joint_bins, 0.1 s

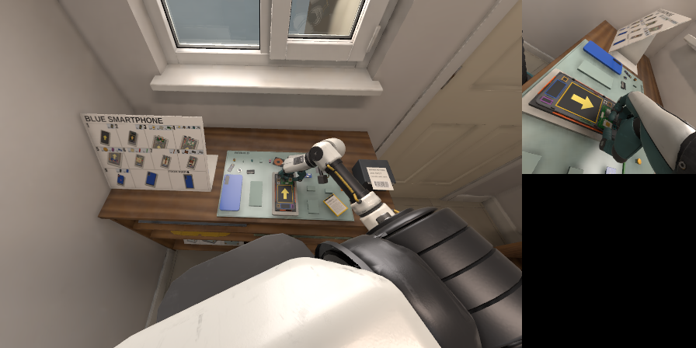R joints -4 36 106 64 -73 -50, 380 -301 34, 0 1 -100, 55 84 1, 6, tips 18 31 106, 18 61 107, 7 44 69, -10 41 61, -22 39 56. Torso joints 380. Base. Camera 63 -32 708, 49 -21 -85, -39 -92 0

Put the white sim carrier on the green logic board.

127 131 129 131 130 128 17 128 128 128 128 128 128 128 128 128 128 128 128 128 128 128 128 128 128 128
